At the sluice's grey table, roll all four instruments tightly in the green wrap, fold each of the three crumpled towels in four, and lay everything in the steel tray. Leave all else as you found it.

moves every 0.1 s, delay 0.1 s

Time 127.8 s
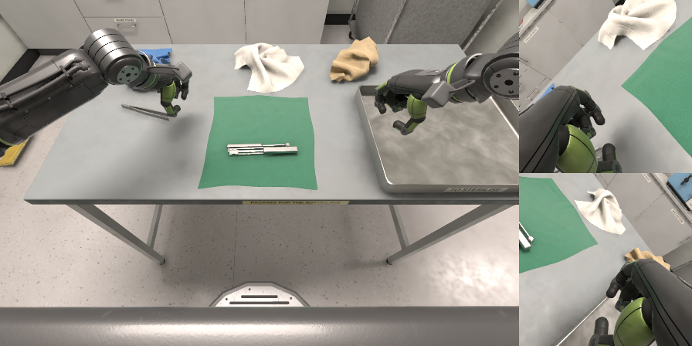C558 R568597341500600500458500591016t517525606i517569608m506543574r490541566l479540559e632560264 L452611368500600500479500402015t517474606i518432608m506456575r490460566l479461559e392569291 E500558

L460511515501504500500
L461511515500504500500
L464510514500503500500
L468509512501503500500
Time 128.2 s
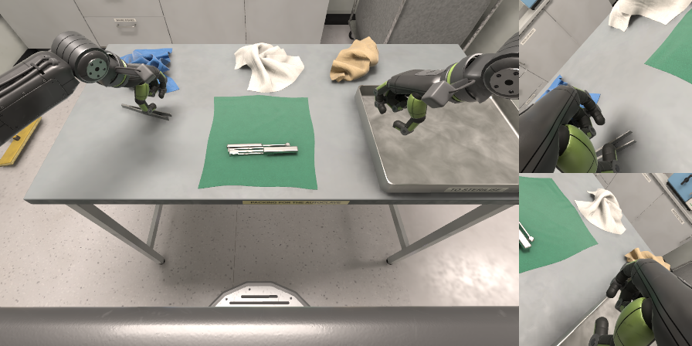C558 R568597341500600500458500591016t517525606i517569608m506543574r490541566l479540559e632560264 L434616375500600500473500404015t517474606i518432608m506456575r490460566l479461559e388568287 E500558

L475507509
L483504506500501500500
L492501503500501500500
L497499500
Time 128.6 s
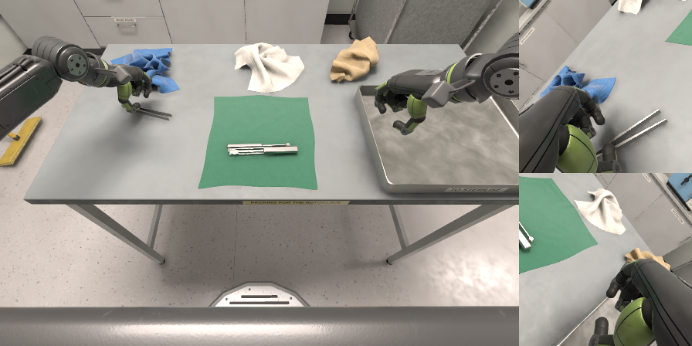C558 R568597341500600500458500591016t517525606i517569608m506543574r490541566l479540559e632560264 L423620380500600500470500405015t517474606i518432608m506456575r490460566l479461559e388569286 E500558

hold
L500499499
hold
L500500499
L500501499
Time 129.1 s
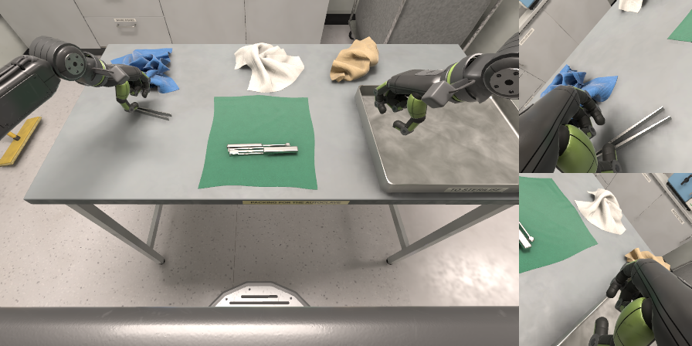C558 R568597341500600500458500591016t517525606i517569608m506543574r490541566l479540559e632560264 L422620380500600500469500405015t517474606i518432608m506456575r490460566l479461559e388569286 E500558

L500504498
L499507498
L499509497
L499510498
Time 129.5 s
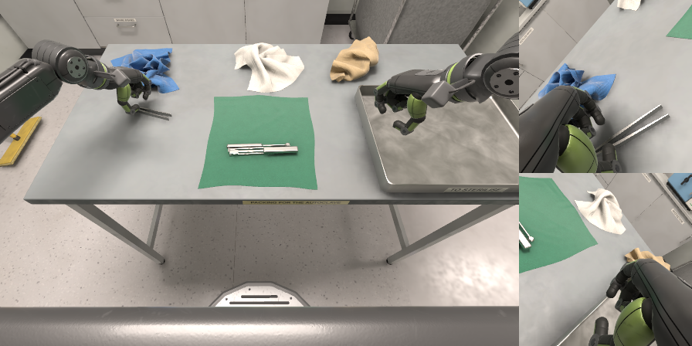C558 R568597341500600500458500591016t517525606i517569608m506543574r490541566l479540559e632560264 L422622380500600500469500405015t517474606i518432608m506456575r490460566l479461559e388570286 E500558

L499509498
L500508499
L500506499
L500505499
